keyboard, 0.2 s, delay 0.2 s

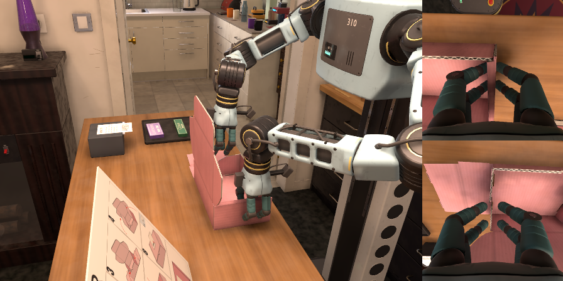R 28 470 877, -13 99 -5, 30 -1 -95, 16, tips 18 -16 131, 19 16 131, -19 16 131, -19 -16 131. L 105 536 668, -2 100 5, 25 5 -97, 3, tips 18 10 128, 19 -8 127, -19 -9 127, -19 10 128. Base. Camera 570, 1 45 89, 100 -1 0

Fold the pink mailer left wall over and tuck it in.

R> d3 r6 s49 k11 l5 x15 thumb 0 3 0 index 0 -4 0 middle 0 -4 0 ring 0 3 0 L> x3
